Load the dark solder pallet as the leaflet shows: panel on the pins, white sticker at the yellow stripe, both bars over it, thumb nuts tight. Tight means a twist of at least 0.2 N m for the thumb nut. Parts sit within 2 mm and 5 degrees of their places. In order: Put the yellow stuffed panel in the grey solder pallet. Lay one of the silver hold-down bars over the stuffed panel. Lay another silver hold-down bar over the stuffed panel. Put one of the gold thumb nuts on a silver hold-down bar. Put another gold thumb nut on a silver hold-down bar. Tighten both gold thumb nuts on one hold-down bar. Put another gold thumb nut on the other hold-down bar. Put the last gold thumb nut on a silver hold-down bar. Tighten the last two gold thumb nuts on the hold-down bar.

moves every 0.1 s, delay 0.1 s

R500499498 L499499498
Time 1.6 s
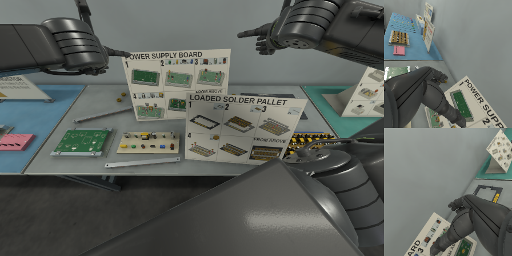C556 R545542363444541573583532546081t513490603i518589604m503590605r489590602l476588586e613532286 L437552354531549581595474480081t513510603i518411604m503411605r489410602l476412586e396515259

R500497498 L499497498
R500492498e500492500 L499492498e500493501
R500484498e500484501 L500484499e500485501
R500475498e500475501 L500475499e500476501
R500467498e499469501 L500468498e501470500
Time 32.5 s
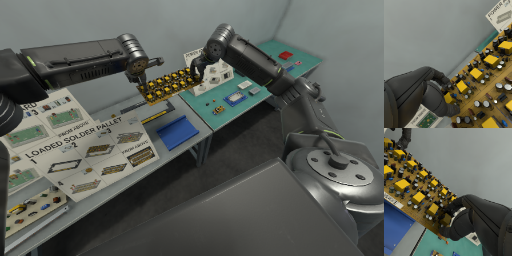C556 R504586376500600499447501585036t511522604i521568605m503574605r492536547l482535543e580566322 L446586361500600500553500415042t511491604i520440606m504434605r491464547l482465543e414531279

hold
hold
hold
hold
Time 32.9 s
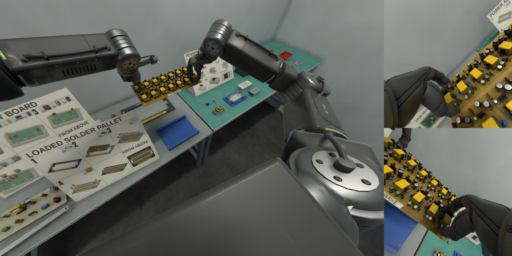C556 R502584373500600499448501585036t511522604i521568605m503574605r492536547l482535543e580563323 L444583358500600500552500415042t511491604i520440606m504434605r491464547l482465543e411527277

hold
B505501500
B514503499
B524505498
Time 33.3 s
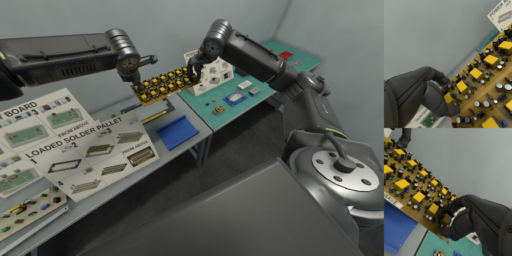C556 R502583372500600499448501585036t511522604i521568605m503574605r492536547l482535543e580563323 L444583358499600499553500415042t511491604i520440606m504434605r491464547l482465543e410527277

Rt509530487i497482496 B532506498
B539508498
B546509497
B550510496
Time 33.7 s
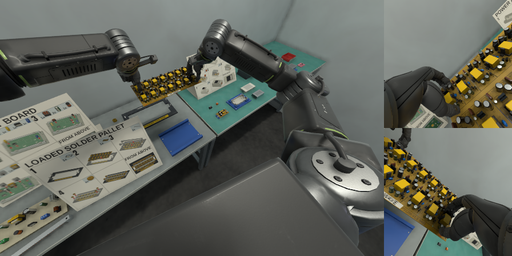C556 R502584373500600499448501585036t511522604i521567605m503574605r492536547l482535543e579563323 L444583358500600499553500415042t511491604i520440606m504434605r491464547l482465543e410527277

B553510496
B553510497
B553510497
Lt506467492i498521493m501515495 B550510497
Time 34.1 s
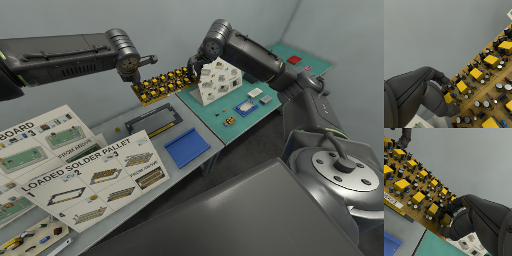C556 R502584373500600499448501585036t511522604i521567605m503574605r492536547l482535543e578563325 L444583358500600499553500415042t511491604i520440606m504434605r491464547l482465543e409527279

B545509497
Rt510530487 B538507497
B531506498
B522505498
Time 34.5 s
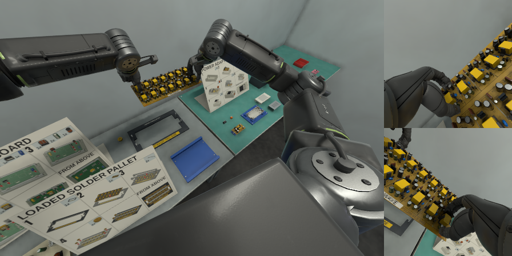C556 R502584372500600499448501585036t511522604i521567605m503574605r492536547l482535543e580562323 L444583357500600499553499415042t512491605i521440606m504434605r491464547l482465543e410527277

B513503499
hold
hold
hold
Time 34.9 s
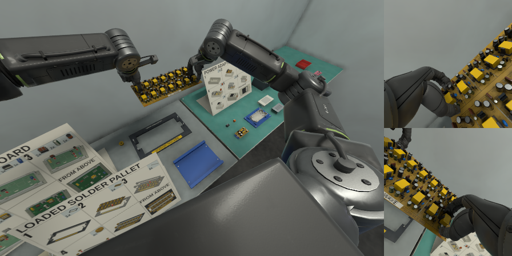C556 R502584372500600499448501585036t512522604i521567605m503574605r492536547l482535543e581562322 L444583357500600499552499415042t512491604i521440606m504434605r491464547l482465543e411527276

hold
hold
hold
hold
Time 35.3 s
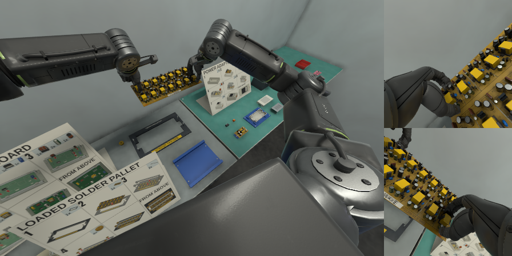C556 R502584372500600499448501585036t512522604i521567605m504574605r492536547l482535543e579563323 L444583358500600499552500415042t512491604i521440606m504434605r491464547l482465543e410527277

hold
Lt507467492i496522493
Rt511530487
hold
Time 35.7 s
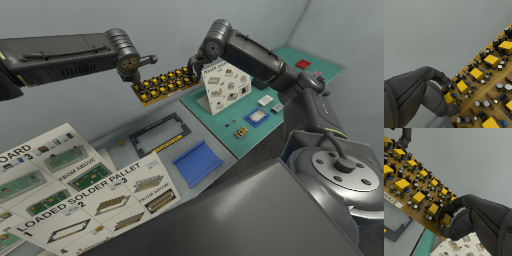C556 R502584372500600499448501585036t512522604i521567605m503574605r492536547l482535543e580562323 L444583358500600499552500415042t512491605i521440606m504434605r491464547l482465543e411527277

hold
R492515496e499498501 L494516496
R486533493e499498501 L488534492
R480551490e496505501 L481553489
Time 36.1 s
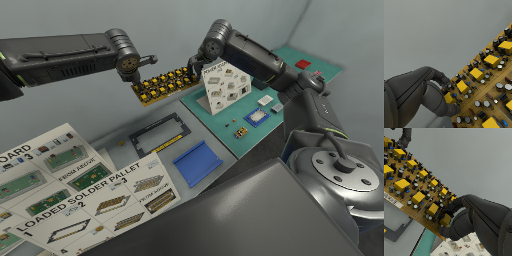C556 R502584372500600499448501585036t512522604i521567605m504574605r492536547l482535543e580562322 L444584358500600499552500415042t512491605i520440606m504434605r491464547l482465543e410527277

R476562488e491516501 L477563488
R474568487e485526501 L475569487500500499500
R474571486e481530501 L475572486
R474571486 L475572486
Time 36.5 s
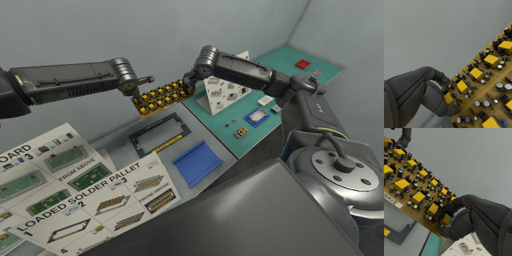C556 R496602370501600499448501585036t512522604i521567605m504574605r492536547l482535543e578566323 L437601355500600499552500415042t512491605i520440606m504434605r491464547l482465543e406535276

R474571486 L476573486
R474572486e482524499 L476573486e493542497
R475572487e472540493 L477574486e496542498
R476573488 L478574487e500542497
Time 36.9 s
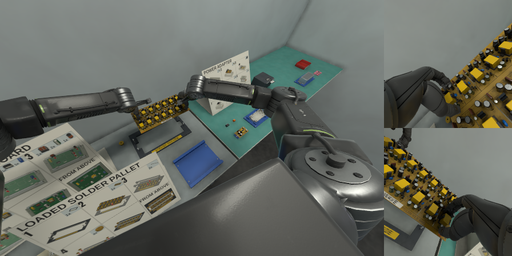C556 R489621367501600499448501585036t512522604i521567605m504574605r492536547l482535543e572575323 L431621352500600499552499415042t512491605i520440606m504434605r491464547l482465543e402547275

R478573488500501500500 L480574488
R483570490 L484571490
R487564492 L489565492
R492547494 L494548494500500500500
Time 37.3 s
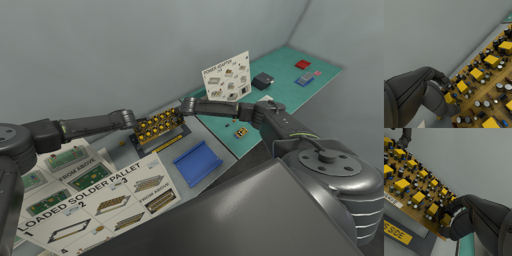C556 R482645364501600498448502585036t512522604i521567605m504574605r492536547l482535543e564587320 L424644349500600499552499415042t512491605i520440606m504434605r491464547l482465543e402561274

R496528496 L497529495
hold
R499503498
hold
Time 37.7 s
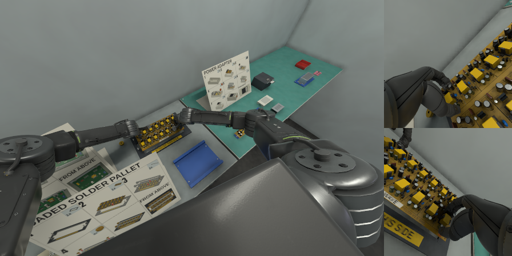C556 R480660362501600499448502585036t512522604i521567605m504574605r492536547l482535543e560593317 L421659347500600498552499415042t512491605i520440606m504434605r491464547l482465543e405570273

L501499499
R499498500
hold
R499498500 L501500499
R500502500501500500500 L502504498501499499500
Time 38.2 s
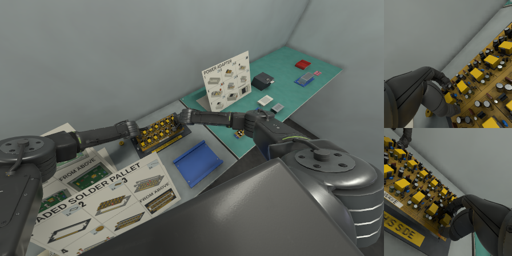C556 R479660362501600499448501585036t512522604i521567605m504574605r492536547l482535543e559593317 L421660347500600499552499415042t512491605i520440606m504434605r491464547l482465543e405570273

R500508500 L502510497e506507502
R500512501502499500500 L502515497502498499500e508510502
R499514501 L502517496
R499513501 L502515497
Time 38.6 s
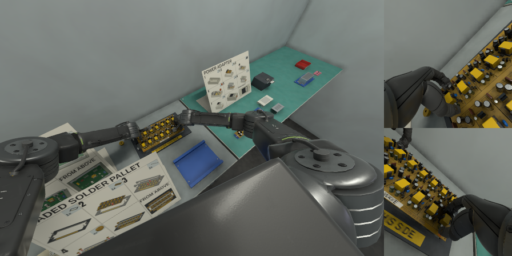C556 R479662362501600500447501585036t513522604i521567605m504574605r492536547l482535543e559594316 L421662347501600499553499415042t512491605i520440606m504434605r491464547l482465543e406571274

R499511500 L502512498
R499509500 L501510498
R499507499 L501509498
R499504499
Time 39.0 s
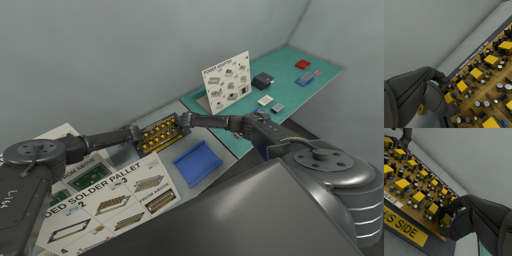C556 R479667363501600500446500584036t512521604i521567605m504574605r492536547l482535543e557596315 L421667347501600500553500415042t512491605i520440606m504434605r491464547l482465543e408575274

hold
L502500499
hold
hold
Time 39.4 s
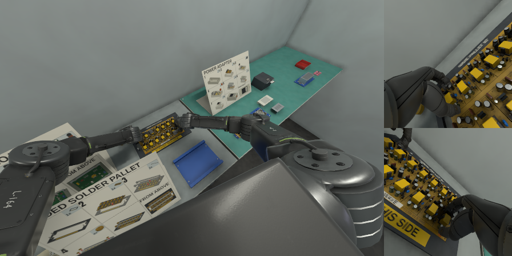C556 R479668363501600501446500584037t512521604i521567605m504574605r492536547l482535543e557597315 L421669347500600501553500416042t512492605i520440606m504434605r491464547l482465543e408576274

Rt506516496i498491499m500493499 Lt503482498i498511497m501508498
Rt500501500i500500501m500499500 Lt501500500i500500501m500501500
Rt500499500i500501500m500501500 Lt500501500i500499500m500499500
Rt500499500i500502500m500502500 Lt500501500i500499500m500498500
Rt501499500i500502500m501502500 Lt500501500i500498499m500498500
Rt501498500i500503500m501503500 Lt501502500i500498500m500497500
Rt502488499i499510499m502509500r500500502l500499502 Lt501506500i499488499m501492500r500501503l500502502
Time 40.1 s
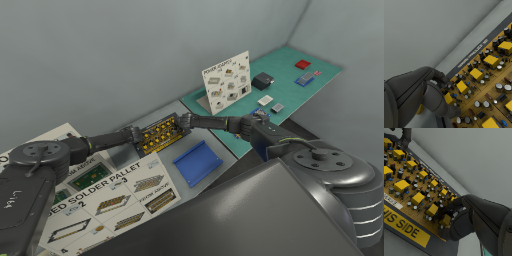C556 R479668363501600500447500585042t511518605i521569606m503576605r492536547l482535543e556597315 L422668347501600501554500416047t512494605i520437606m504432605r491464547l482465543e409576274

Rt502481499i499514499m502513500r500499503 Lt501503500m502491500l500501502
Rt500486500i498513499m503512499r500498506l501498505 Lt500501500i500493500m502495500r500502506l501502505
Rt500494500i499506499m501503499l500500503 Li500499500m501501500r500500503l500500503
Ri500497500m501500499r500500503l500500503 Lm500503500r500500503l500500502
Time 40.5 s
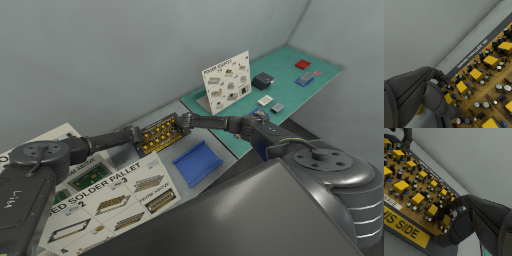C556 R479668363501600501447500585069t513502604i520582605m505586606r492534550l482534546e556597315 L422669347501600500554500416059t513496605i520426605m505423605r492465550l482466546e409576274

Rt500501500i500494501m500499500r500500503 L500499498501500500500m500503500r500500502l500500501
Ri500494501l501499502 Lt500500499l500500501
Rm500499500 Lr500500502l500500501
Ri500497500m500499500 L500499499r500500501l500500501
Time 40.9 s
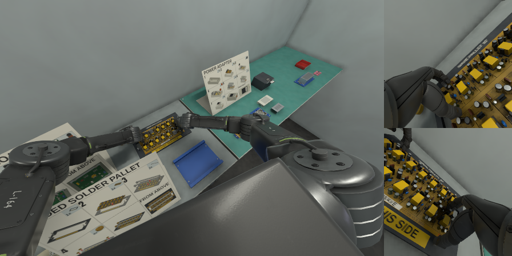C556 R479668363501600501447500585068t513502604i520579605m506586605r492534554l482534549e556597315 L422668347501600501554500416056t513496605i520427606m505426605r492466554l482467548e408576274

Ri500497500
Rm500498500 Lr500501501l501500501
Rm500497500
R501499499i499498500m500496500 Lt499501501
R502499499m500496500 Ll500501501
Rm500496500
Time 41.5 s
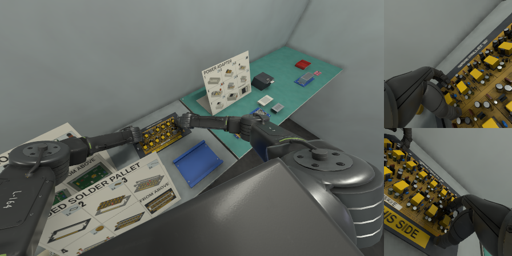C556 R479668363501600501447500585065t513502604i520576605m505583605r492534555l482533550e556597315 L422668347501600501554500416056t513495604i520427606m505427605r492466556l482467550e408576274

Rm500495500
hold
hold
R501482499501500500500m500497500e505491506 L500481498
R500463499m500496500 L499462498500501500500
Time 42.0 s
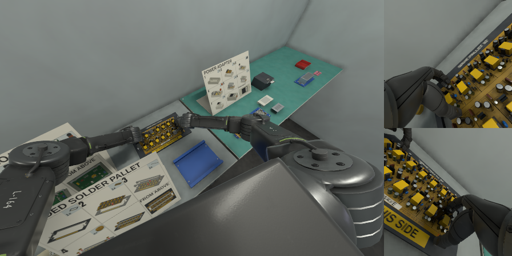C556 R479668363501600501447500585063t513502604i521576605m505578605r492534555l482533550e557597315 L422668347501600501554500416057t512496605i520427606m505427605r492466556l482468550e409576274

R498444499502499501500i498498500 L496443495501503501500t500499500e474459496
R494434497502497502500i499499500m500499500 L491434492501506501500
R482433496502496502500i500501500m500501500 L487429488502507501500
R469436494502496502500t500503500i501497500m500497500 L483428486502508501500i500502500m500503500e465448477
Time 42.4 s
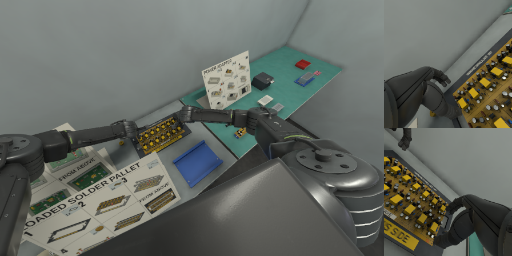C556 R478652363500600503446498584060t513502604i519574605m505575605r492534555l482533550e561591318 L420652346500600502551502414056t512495605i520427606m505427605r492466556l482468550e401566272

R457440493502496502500t500509500i501491500m500491500e485488509 L481427484502509501500t500494500i500507500m500508500e467449473
R451442492503496502500t500512500i500488500m500488500e467483515 L480428484502509501500t500490500i500511500m500511500e470449470
R449444492503496502500t500512500i500495500m500493500e462482515 L480428483502509501500t500490500i500504500m500505500e473452467
R449444492503496502500t500504500i500495500m500495500 L481427483502509501500t500497500i500505500m500504500e476455464
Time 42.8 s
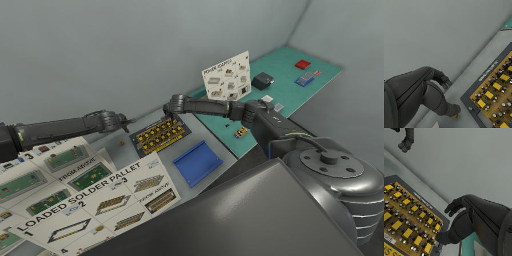C556 R468636362497600505442495582045t513510605i520567605m505567605r492534555l482533550e556586322 L415633342499600505544505410044t512490605i520434606m505434605r492466556l482468550e391551264

R450445492503496503500t500503500m500497500 L480428483502509501500t500497500e479458462
R450444492503496503500t500502500i500498500m500498500 L479428483502509501500t500497499m500503499
R450445492503496503500t501513498i499494499m500494499r500500499l500500499 L474431482502509501500t501485497i499507499m500508498r500500498l501499498e480473454
R450444492503496503500t500503500i500498500m500499500r499500500l500500501 L468434481502509501500t500497500i500502500m500502500r500500499l501500500
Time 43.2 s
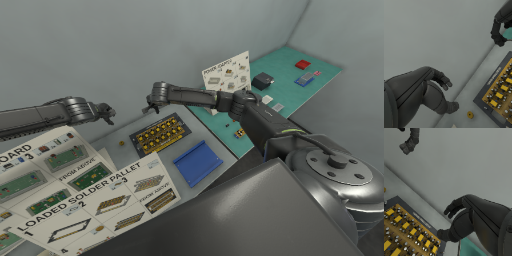C556 R450617360494600508439490579033t513517605i520562605m505562605r492534555l482533550e544580326 L408609337498600508534508406032t512483604i520439606m505439605r492467556l482468550e384537253

R450445492503496503500t500498500i500501500m500501500l500500501 L459440479503509501500t500502501i500499500m500498501r500499500
R450445492503495503500r500500501e453470501 L452447478503509501500t500506501r500500501l500500501
R450445492503496503500e455461500 L444457477503509501500
R452445492503496503500e454460497 L439466477503509501500
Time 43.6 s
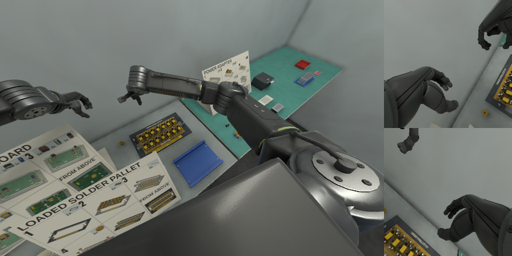C556 R435600358491599510436487575031t513518604i520562605m505562605r492534556l482533550e530573327 L396591331498599511525511404031t513482605i520439605m505439605r492466555l482467550e378531237

R456450493502496503500e459463494 L435476477503509501500
R463457494502497503500 L432484477503509501500
R476471496 L430491478503509501500
R488483497 L431495479503508501500
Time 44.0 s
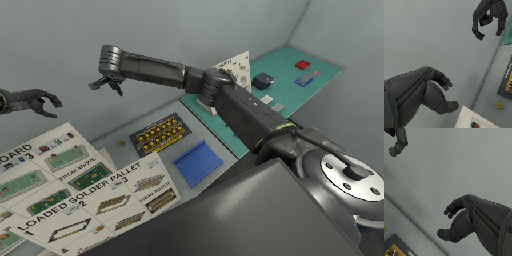C556 R422587356489599512433484573032t513517604i520562605m505562605r492534556l482533550e518561327 L378584326499599513516513402032t513483604i520439605m505439605r492466556l482467550e375533223

L437498480503507501500
L447498483503506502500
L465499488
L481499493501503501500
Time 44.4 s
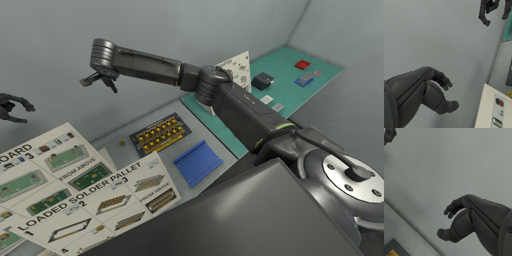C556 R419583356488598512433483572032t513517604i520562605m505562605r492534556l482533550e515558326 L356583319500599517508517402032t513483604i520439605m505439605r492466556l482467550e373538217

hold
hold
hold
hold
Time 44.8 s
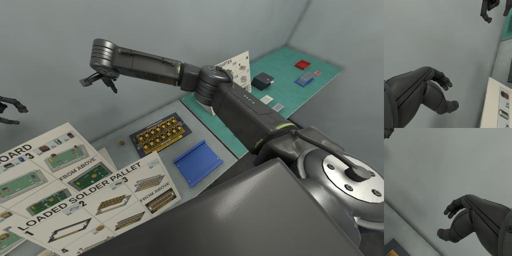C556 R419583356488598513433482572032t513517604i520562605m505562605r492534556l482533550e515559326 L353583318500598517506517402032t513483604i520439605m505439605r492466556l482467550e373540216

hold
hold
L503499499
L504499500
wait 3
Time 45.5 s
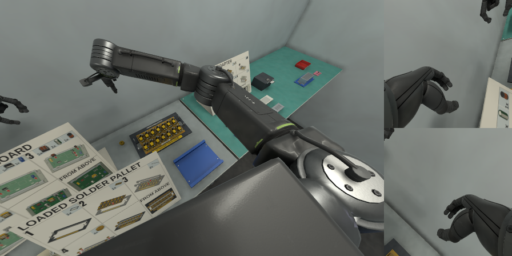C556 R419583356488598513433482572032t513517604i520562605m505562605r492534556l482533550e515559326 L353583318500599517506517402032t513483604i520439605m505439605r492466556l482467550e373540216

hold
B498501501
B493506503
R502499499 B486512506
R501498496 B478519509
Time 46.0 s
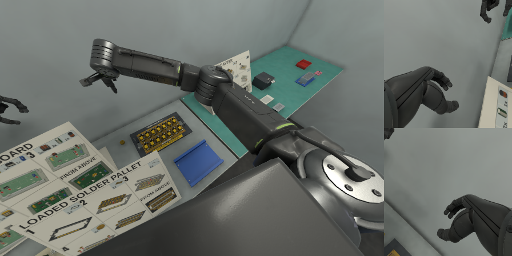C556 R419583355488598512433483572032t513517604i520562605m505562605r492534556l482533550e514558324 L353583318500599517506517402032t513483604i520439605m505439605r492466556l482467550e373539215

L500498494 B471525512
B464531514
B458536517
B453540519
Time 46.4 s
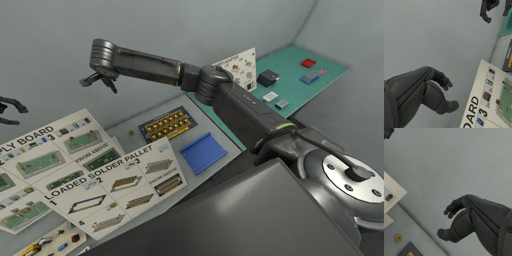C556 R419583355488598512433482572032t513517604i520562605m505562605r492534556l482533550e516558328 L353583318500599517506517402032t513483604i520439605m505439605r492466556l482467550e374540218

B449543521
B446545522
B445546523
R503499499 B444547523
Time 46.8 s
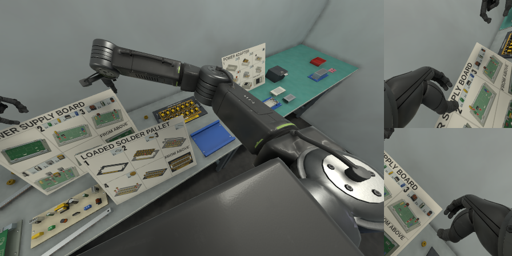C556 R419583355488598512433483572032t513517604i520562605m505562605r492534556l482533550e517559329 L353583318500599517506517402032t513483604i520439605m505439605r492466556l482467550e374540220

B444547522
B446545521
B450543521
B453539520
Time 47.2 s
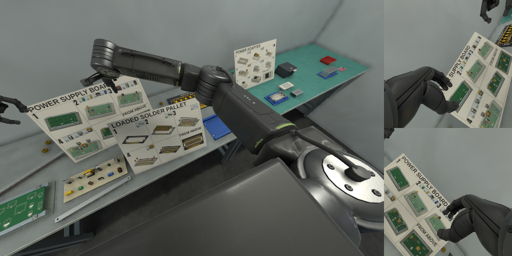C556 R419583356488598513433482572032t513517604i520562605m505562605r492534556l482533550e517559330 L353583319500598517506517402032t513483604i520439605m505439605r492466556l482467550e374540221

B458535517
B464530514
B471525512
B478519509
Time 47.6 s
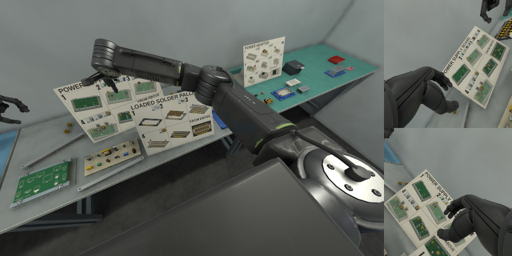C556 R419583357488598513433482572032t513517604i520562605m505562605r492534556l482533550e516559329 L354583319500598517506517402032t513483604i520439605m505439605r492466556l482467550e374540220

B486513506
hold
hold
hold
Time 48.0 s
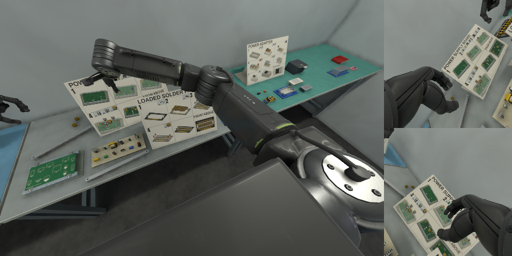C556 R419583357488598513433482572032t513517604i520562605m505562605r492534556l482533550e516559327 L354583319500598517506517402032t513483604i520439605m505439605r492466556l482467550e374540218

hold
hold
hold
hold
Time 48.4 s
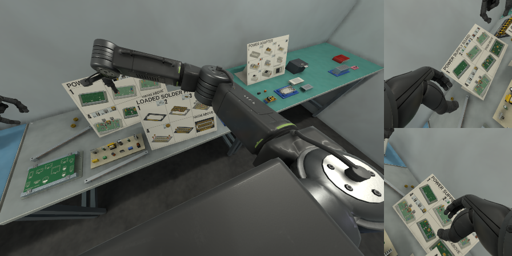C556 R419583356488598512433483572032t513517604i520562605m505562605r492534556l482533550e515559325 L353583318500599517506517402032t513483604i520439605m505439605r492466556l482467550e373539215

hold
hold
hold
hold
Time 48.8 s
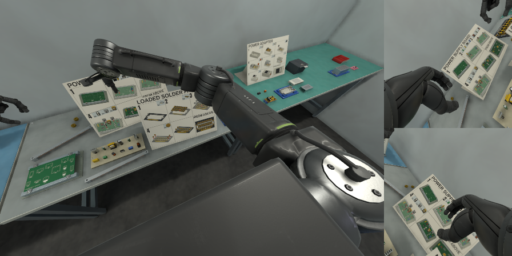C556 R419583356488598513433482572032t513517604i520562605m505562605r492534556l482533550e515559326 L353583319500599517506517402032t513483604i520439605m505439605r492466556l482467550e373540216

hold
R514510493e514500506 L508512500
R527522487e528507510 L515527503
R541534481e542516512 L523542506
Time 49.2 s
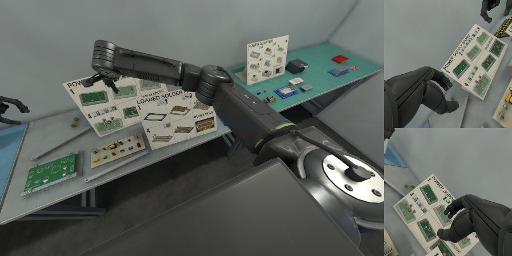C556 R420584355488598513433482572032t513517604i520562605m505562605r492534556l482533550e516559326 L354585319500598517506517402032t513483604i520439605m505439605r492466556l482467550e373540216

R549541477e546524510 L529550508
R552545474e550527507 L531556508
R553547472 L532558507
R553548472 L531559506e500518519
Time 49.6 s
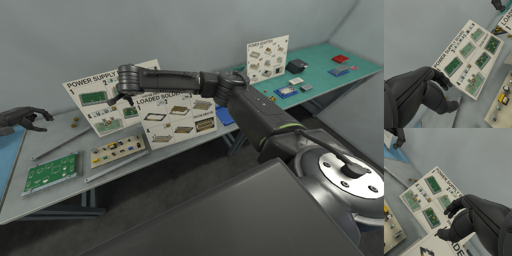C556 R434597349487598513433482572032t513517604i520562605m505562605r492534556l482533550e529564329 L361600321499599517506517402032t513483604i520439605m505438605r492466556l482467550e373542218

R553547472500499499500 L531559507
R550543475 L531559507
R543537478 L532558507
R530525485 L529553506501500501500
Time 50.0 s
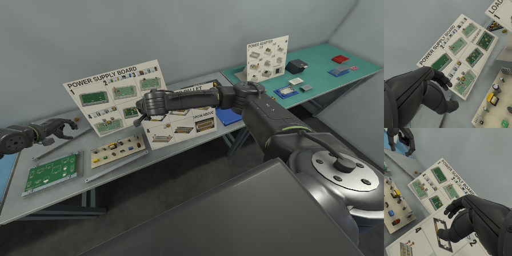C556 R447610342487598514433481572032t513517604i520562605m505562605r492534556l482533550e545573329 L369617323499599517506517402032t513483604i520439605m505438605r492466556l482467550e373548224

R517514491 L525545505
L517530503
hold
hold
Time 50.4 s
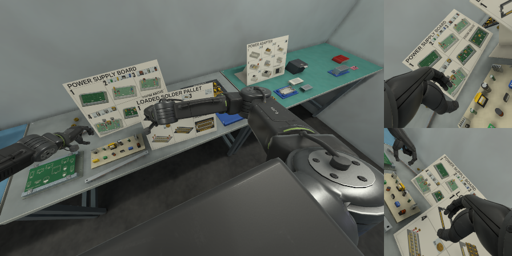C556 R455616338488598513433482572032t513517604i520562605m505562605r492534556l482533550e551577327 L377633325499598517506517402032t513483604i520439605m505438605r492466556l482467550e374557229

hold
L502499500
hold
B500501500
R501500499 B498507500
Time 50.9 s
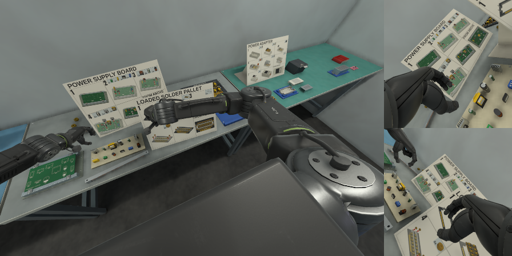C556 R455616338488598513433482572032t513517604i520562605m505562605r492534556l482533550e551577327 L377634326499598518506518402032t513483604i520439605m505438605r492466556l482467550e374558230

B495520501
B491534501
B488546501
B486553501
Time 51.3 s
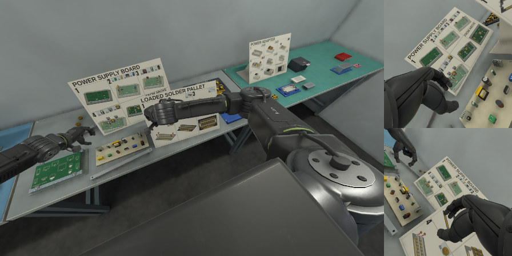C556 R454616337487598513433482572032t513517604i520562605m505562605r492534556l482533550e549577326 L376633325498598517506517402032t513483604i520439605m505438605r492466556l482467550e372558227

B485556502
B485554502
B487547501
B490537501
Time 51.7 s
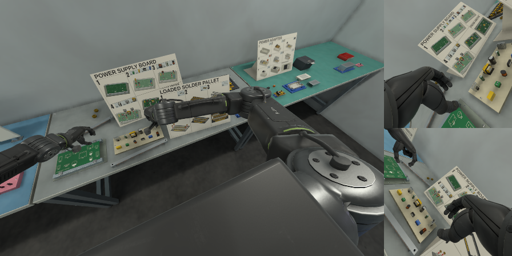C556 R455616338488598513433482572032t513517604i520562605m505562605r492534556l482533550e555577330 L378634326499598518506518402032t513483604i520439605m505438605r492466556l482467550e377558232

B494523501
hold
hold
hold
